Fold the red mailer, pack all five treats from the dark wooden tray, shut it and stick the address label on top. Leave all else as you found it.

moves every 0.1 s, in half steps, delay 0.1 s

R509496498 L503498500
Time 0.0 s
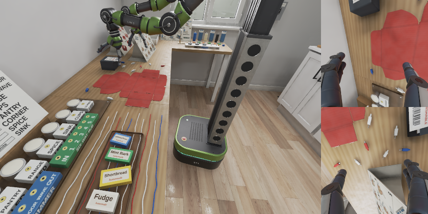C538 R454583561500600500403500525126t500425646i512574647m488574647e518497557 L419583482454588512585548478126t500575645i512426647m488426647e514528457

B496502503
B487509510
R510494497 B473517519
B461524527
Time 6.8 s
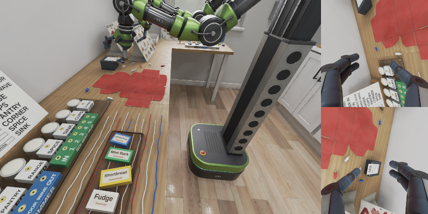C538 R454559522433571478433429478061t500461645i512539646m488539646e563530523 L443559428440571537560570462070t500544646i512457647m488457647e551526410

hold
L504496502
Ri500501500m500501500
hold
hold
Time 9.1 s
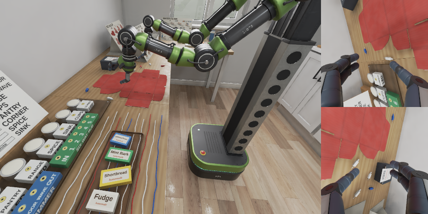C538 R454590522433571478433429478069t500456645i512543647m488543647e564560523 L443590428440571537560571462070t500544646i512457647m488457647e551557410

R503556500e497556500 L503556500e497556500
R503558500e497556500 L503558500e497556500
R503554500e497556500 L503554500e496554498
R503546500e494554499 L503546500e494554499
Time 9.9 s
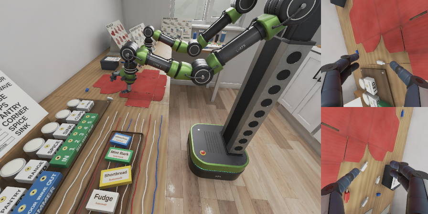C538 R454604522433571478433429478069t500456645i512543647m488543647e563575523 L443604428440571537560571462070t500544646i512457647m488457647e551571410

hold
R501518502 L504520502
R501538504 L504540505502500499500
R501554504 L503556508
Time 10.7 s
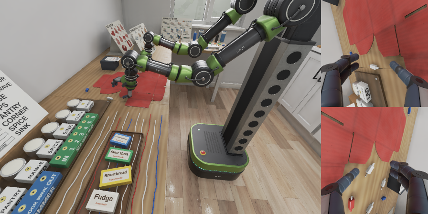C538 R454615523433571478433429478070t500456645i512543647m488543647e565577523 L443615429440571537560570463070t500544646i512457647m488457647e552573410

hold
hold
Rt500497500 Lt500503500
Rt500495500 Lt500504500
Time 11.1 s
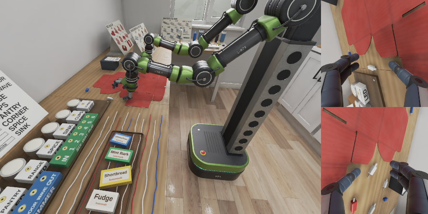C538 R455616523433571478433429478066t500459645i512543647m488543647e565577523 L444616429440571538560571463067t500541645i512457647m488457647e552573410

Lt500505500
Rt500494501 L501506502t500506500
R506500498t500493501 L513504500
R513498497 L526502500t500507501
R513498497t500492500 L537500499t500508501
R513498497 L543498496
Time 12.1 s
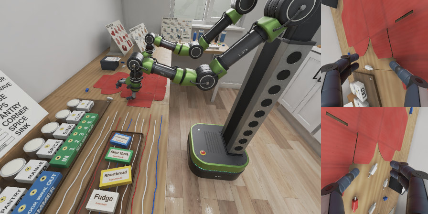C538 R456615523432570478433429478070t500456646i512543647m488543647e567578523 L449615429440570538560571463069t500544646i512457647m488457647e558578410

hold
hold
Lt500508499 B496500500
B484500500
Lt500508499 B468500500
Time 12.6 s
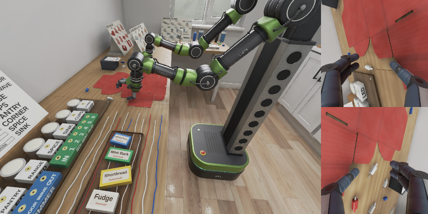C538 R456615523432570478433429478069t500456646i512543647m488543647e567578523 L450615429440570538560571463070t500544646i512457647m488457647e558578410

B453500500
Rt500490500 B445500500
Lt500510500 B445499500
B452499500
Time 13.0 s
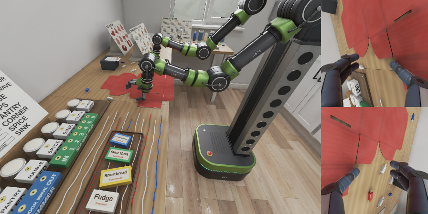C538 R473615522432570478433429478070t500456646i512543647m488543647e585578521 L467615428440570538560571463071t500545645i512457647m488457647e576578409

Lt500505500 B465500500
Lt500504500 B482500500
Rt500497499 Lt500503500
hold
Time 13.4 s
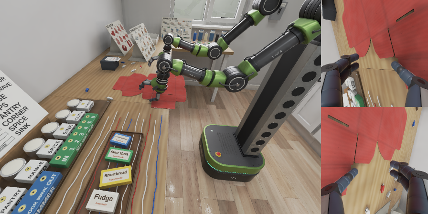C538 R489615521432570478434429478073t500453646i512543647m488543647e599578520 L483615427439570538560571463074t500548645i512457647m488457647e590578408

Rt500498500 Lt500502501
Lt500502501
Rt500497501
hold
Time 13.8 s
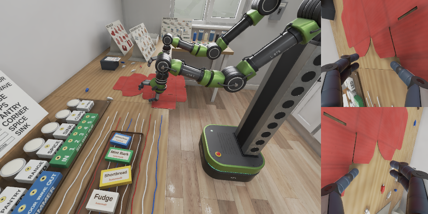C538 R488615521433571478433430478071t500455645i512543647m488543647e599578521 L482615427440571537560570463071t500545646i512457647m488457647e590578408

hold
R486496501500500500500t500497500 L486496501500500500500t500503500
R471494502 L473494501
R471494502 L471494502
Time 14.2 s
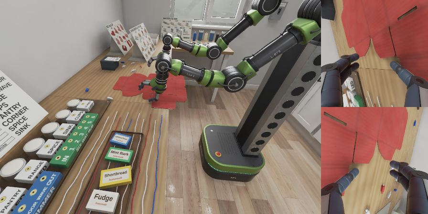C538 R487615521433571478433430478071t500454645i512543647m488543647e597577521 L481615427440571537561570463072t500546646i512457647m488457647e589576408

hold
R494496499t500499500 L493496501t500501500
R500496500t500500501
Lt500499500
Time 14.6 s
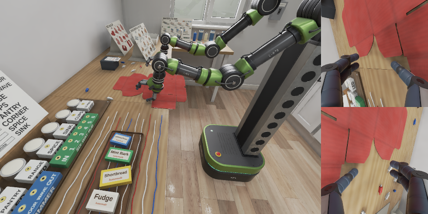C538 R484615521433571478432430478072t500453645i512543647m488543647e595575521 L478615427440571537561570463073t500547646i512457647m488457647e587575408

Rt500502500 Lt500498500
Rt500503499 Lt500497500
hold
Rt500501500
R502498499 L502498499
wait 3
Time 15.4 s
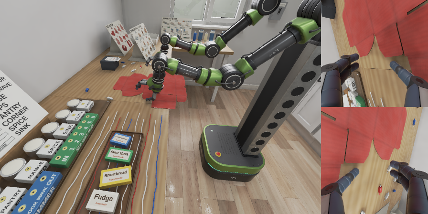C538 R484615521433571478433429478070t500456646i512543647m488543647e595575521 L478614427440571537560571463070t500544646i512457647m488457647e586575408

B496500500
B491500500
B490500500
hold
hold
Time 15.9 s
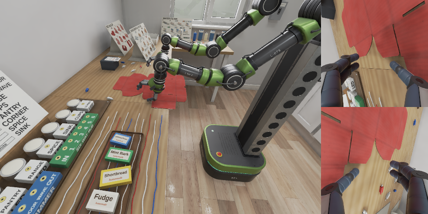C538 R487615521433571478433430478070t500456646i512543647m488543647e598575521 L480614427440571537560570463070t500544646i512457647m488457647e589575408

hold
hold
hold
hold
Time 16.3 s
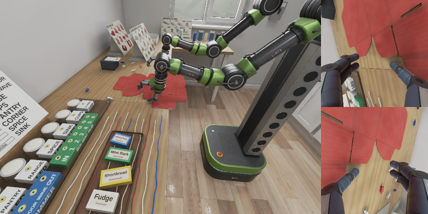C538 R487615521433571478433430478070t500456646i512543647m488543647e598575521 L480615427440571537561570463070t500544646i512457647m488457647e589574408

hold
hold
hold
hold
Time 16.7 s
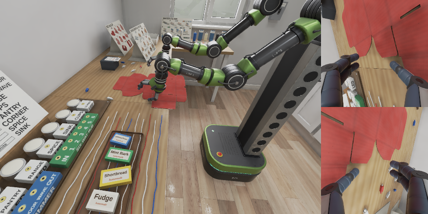C538 R487614521433571478433429478070t500456646i512543647m488543647e598575521 L481614426440571537560571463070t500544646i512457647m488457647e589575408

hold
hold
R513474484489508499500 L500494500499512506500
R526454469478520497500 L497490502497528510500
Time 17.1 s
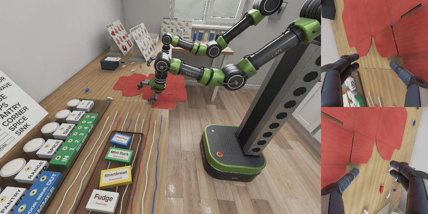C538 R487615521433571478433429478070t500456646i512543647m488543647e598575521 L481614426440571537560571463070t500544646i512457647m488457647e589575408

R540454450465538497500 L497488502496544514500
R551470439458554495500 L500490503495556517500
R556490432454564493500 L505494503495562517500
R558500428451570493500 L507496505495566517500
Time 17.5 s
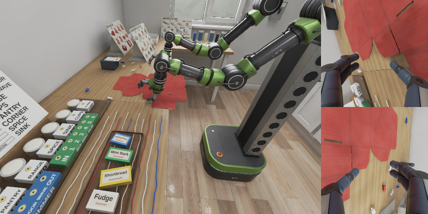C538 R492609514430568480430429504070t500456646i512543647m488543647e604580519 L480613427445568549546573450070t500544646i512457647m488457647e589574406

R560504427451572493500 L508496504495566517500
R560506427449572494500 L507496505495566517500
R560506427448572493500 L508498507495566517500
R560506427448572493500 L508498507495566517500
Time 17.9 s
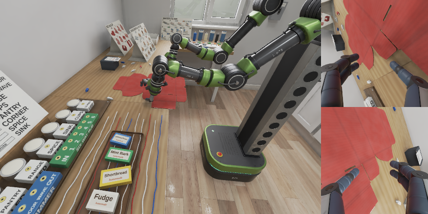C538 R501609503426567491437438547070t500456646i512543647m488543647e615587515 L481613428460565564519575436070t500544646i512457647m488457647e586572404

R560506427448572493500 L508504507495564517500
R560506427448572493500 L507510509495558517500
R559504430449574494500 L506510508496542511500
R560504427449574494500
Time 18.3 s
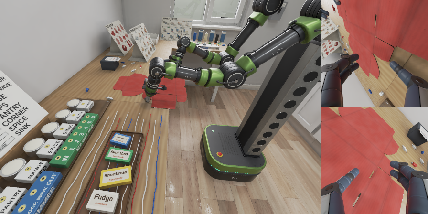C538 R509610492427569501460457581070t500456646i512543647m488543647e626592512 L482614430477564573491574433070t500544646i512457647m488457647e583569403

R561508423449574494500
R563518419451570493500
R567538411461554495500
R564556411472538497500
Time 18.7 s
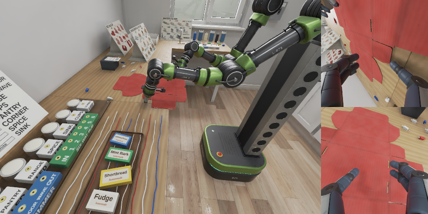C538 R518612481432573510494481598070t500456646i512543647m488543647e637595509 L483614430481564574485573433070t500544646i512457647m488457647e583568403

R549558430
R529546459
R513532482
R506524495
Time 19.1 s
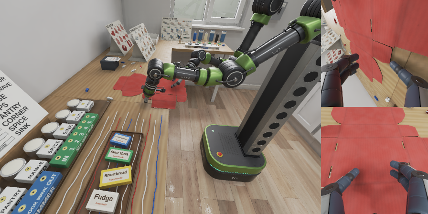C538 R525619471434575512506490599070t500456646i512543647m488543647e643596509 L483614430481564574485573433070t500544646i512457647m488457647e583568403

hold
L501498504
L502498519
L503498539
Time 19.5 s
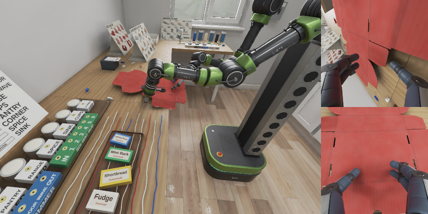C538 R526622470434574511507491599069t500457646i512543647m488543647e644596509 L483614431481564574485573433070t500544646i512457647m488457647e582568403

Rt500498500 L506498556
L507498561
L506498546
L504498528
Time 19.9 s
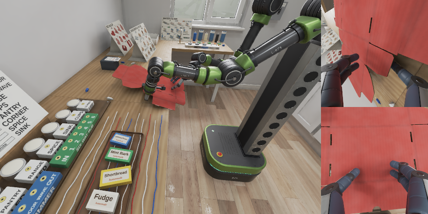C538 R526622470434574511507491599069t500457645i512543647m488543647e644596509 L483614437481564574485573433070t500544646i512457647m488457647e583569406

Rt500498500
R501504502502500499500
Rt500497500
hold
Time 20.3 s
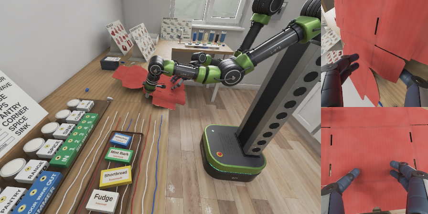C538 R526622470434574511507491599069t500457645i512543647m488543647e644596509 L483614440481564574485573433070t500544646i512457647m488457647e583569407

R501502502
R492486503502500496500
R479470509503500490500
R456466515502502483500
R438472521501502476500t500501500
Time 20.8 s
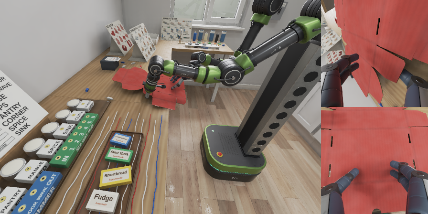C538 R524620471436576511507491599071t500454645i512543647m488543647e640595508 L483614440481564574485573433070t500544646i512457647m488457647e583569407

R424482527503502472500
R421490529502502470500
R426500528502504470500
R435512524500504474500
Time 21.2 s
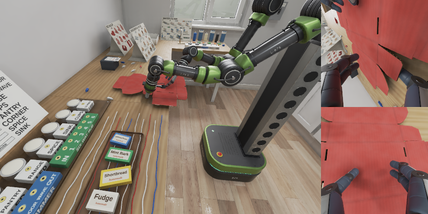C538 R515618474446583513507489599071t500455645i512543647m488543647e627592506 L483614440481564574485573433070t500544646i512457647m488457647e583569407

R455520518501502482500t500501500
R476524511
R492526506
R498526504 L504494502501500502500
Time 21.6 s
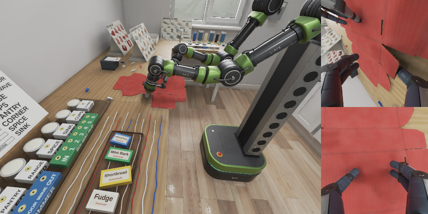C538 R506620477456589514506488599070t500456645i512543647m488543647e615586505 L483615440481564574485573433070t500544646i512457647m488457647e583569407

R501528504 L510478503512500503500
Rt500500501 L512462506522500505500
R501526504 L513452520525500506500
Rt500499502 L513450538519500505500
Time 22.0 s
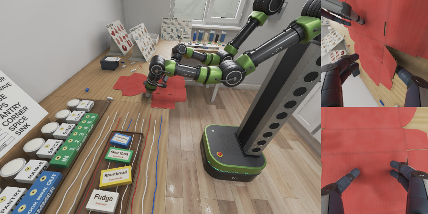C538 R506621477455589512506490599069t500457644i512543647m488543647e615586505 L485612441480561577484576436071t500545646i512457647m488457647e584570406

L509460559
Rt500498502 L508474575500500500500t500498499
L505496580496500498500
Rt500497502 L502514580493500498500
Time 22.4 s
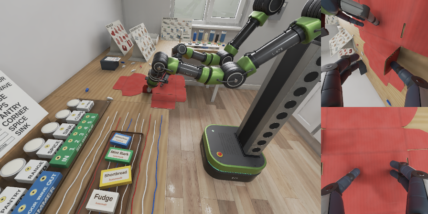C538 R506621477455589511506491599068t500458645i512543647m488543647e615586505 L486605449479554581483580442071t500545645i512457647m488457647e586572409

L502536573493502498500t500498500
L500548561493500498500
Rt500497501 L501542543
Rt500496501 L500526526497500500500
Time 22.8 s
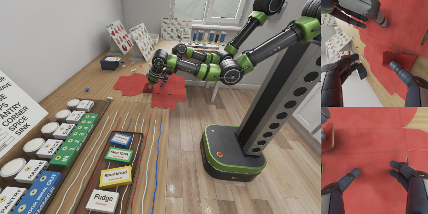C538 R506621477455589510505491599068t500457646i512543647m488543647e615586505 L487609459480557579483578440069t500543645i512457647m488457647e586571413

hold
L500500500
Rt500496501 L501478482503500500500
L499456460t500501501
